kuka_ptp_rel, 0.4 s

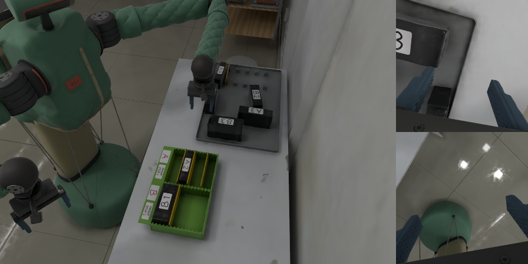R joints 106 92 -89 132 101 -103 59, 484 -498 234, 0 0 -100, -32 -95 0, 110. L joints 94 56 -92 128 93 -89 3, 596 205 137, 0 0 -100, -93 -36 0, 70. Torso joints 525. Camera 1077 -667 1104, -33 58 -75, 86 50 1

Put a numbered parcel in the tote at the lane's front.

R: PTP_REL {A1 -0.05, A2 0.01, A3 -0.05, A4 -0.11, A5 -0.04, A6 0.05, A7 -0.12}
L: PTP_REL {A1 -1.28, A2 11.21, A3 1.21, A4 2.02, A5 -0.62, A6 -0.95, A7 -8.87}
